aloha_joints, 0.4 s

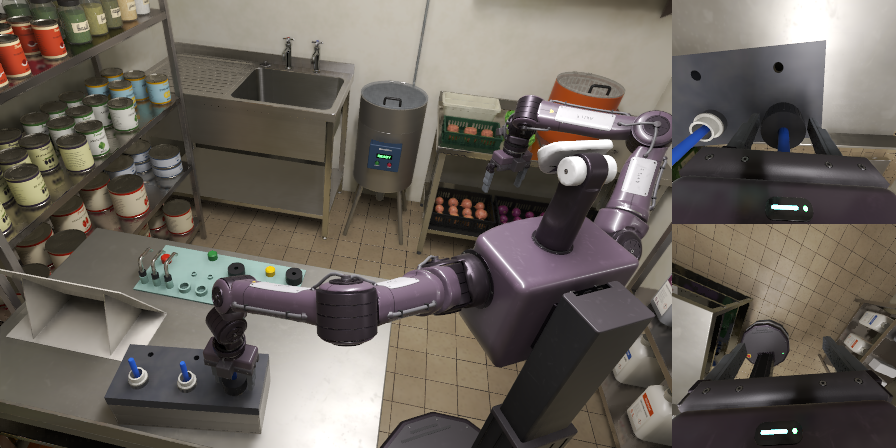R joints -35 144 46 99 -79 40 139, 484 -240 354, 0 0 -100, 0 -100 0, 110. L joints 41 126 -77 97 -58 22 40, 159 660 163, -1 0 -100, -52 -86 0, 69. Torso joints 750. Base. Camera -438 667 1109, 72 -28 -63, -31 -95 6
[0.722, 2.203, -1.343, 1.696, -1.018, 0.386, 0.690, 0.63, -0.607, 2.507, 0.809, 1.725, -1.382, 0.704, 2.433, 1.00, 0.750, 0.000, 0.000, 0.000]

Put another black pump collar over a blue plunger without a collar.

[0.715, 2.246, -1.268, 1.713, -1.077, 0.427, 0.699, 0.63, -0.607, 2.507, 0.809, 1.725, -1.382, 0.704, 2.433, 1.00, 0.750, 0.000, 0.000, 0.000]
